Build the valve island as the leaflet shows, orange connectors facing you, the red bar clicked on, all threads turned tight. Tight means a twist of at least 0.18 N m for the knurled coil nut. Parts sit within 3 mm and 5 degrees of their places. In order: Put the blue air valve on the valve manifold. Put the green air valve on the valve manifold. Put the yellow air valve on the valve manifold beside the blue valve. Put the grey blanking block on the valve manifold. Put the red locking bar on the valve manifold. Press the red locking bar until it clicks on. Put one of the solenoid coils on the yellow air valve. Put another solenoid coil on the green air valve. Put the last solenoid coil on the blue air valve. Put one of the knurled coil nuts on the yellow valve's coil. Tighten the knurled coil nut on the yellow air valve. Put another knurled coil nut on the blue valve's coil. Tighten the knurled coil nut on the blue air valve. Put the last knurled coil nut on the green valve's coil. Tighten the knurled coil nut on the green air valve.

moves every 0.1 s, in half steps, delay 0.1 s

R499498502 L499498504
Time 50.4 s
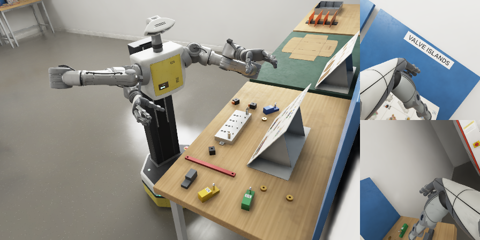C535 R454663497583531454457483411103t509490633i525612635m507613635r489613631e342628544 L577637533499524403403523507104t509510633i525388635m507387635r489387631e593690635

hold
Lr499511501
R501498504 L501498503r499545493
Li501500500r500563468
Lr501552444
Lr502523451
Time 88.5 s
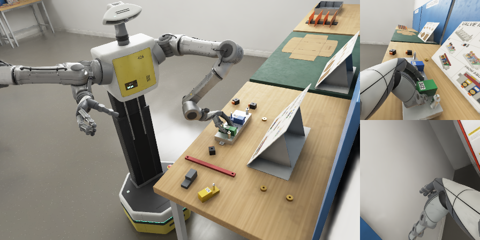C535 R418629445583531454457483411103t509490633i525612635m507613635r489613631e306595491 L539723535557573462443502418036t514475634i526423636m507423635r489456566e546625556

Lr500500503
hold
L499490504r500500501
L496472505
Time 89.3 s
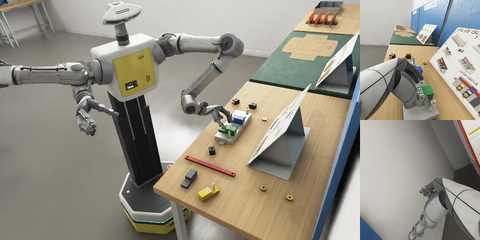C535 R418629444583531454457483411103t509490633i525612635m507613635r489613631e306595491 L538712534555573460440501420045t514479634i526419636m507419635r489456571e547618558

L517478427497536501500
L518486411497538501500
L517488402497538501500
L514490399497538503500e510506514
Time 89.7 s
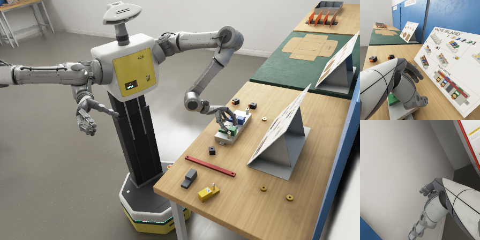C535 R418629444583531454457483411103t509490633i525612635m507613635r489613631e306595491 L541708517543573447422500437048t513481634i526417636m507417635r489456571e546610559

L511490400497538503500e515512518
L509492401497538501500
L504494402497540501500
L499496404497540503500
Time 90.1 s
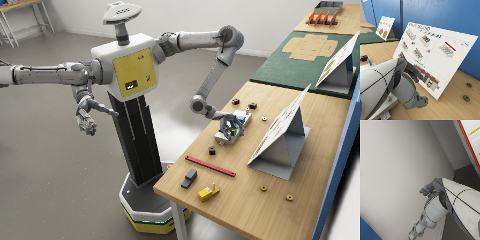C535 R418629445583531454457483411103t509490633i525612635m507613635r489613631e306595491 L542706496527574438409499460048t513481634i526417636m507417635r489456571e547610560

L496496408497540503500
L494496413497540503500
L491496416499540504500
L487498421499538504500
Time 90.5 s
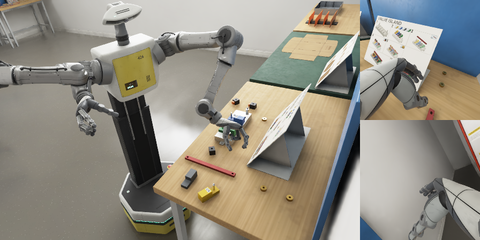C535 R418629444583531454457483411103t509490633i525612635m507613635r489613631e306595491 L540706476507573432401497486048t513481634i526417636m507417635r489456571e546609558

L483500426499538504500e489506483
L479500431499540502500e489506483
L476500435499540502500
L472502440499538504500
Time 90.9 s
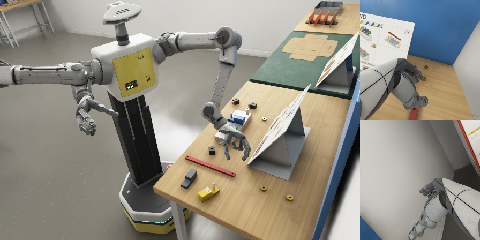C535 R418629444583531454457483411103t509490633i525612635m507613635r489613631e306595491 L536706460488574434401495513048t513481634i526417636m507417635r489456571e544610555

L468504447499538504500
L466504452499538504500
L462506457499538504500e491522484
L459508460499538504500e488522481
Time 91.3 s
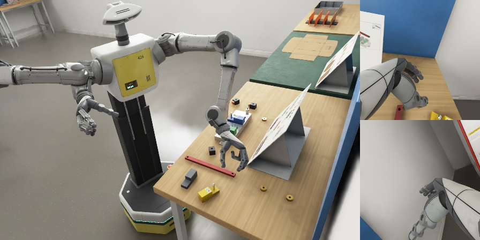C535 R418629445583531454457483411103t509490633i525612635m507613635r489613631e306595491 L528707449469573440408493539048t513481634i526417636m507417635r489456571e543613553

L455508465501538503500e491528484
L454510474501538503500e496538488
L453514482501538503500e502550494
L451516488501538504500e508558503
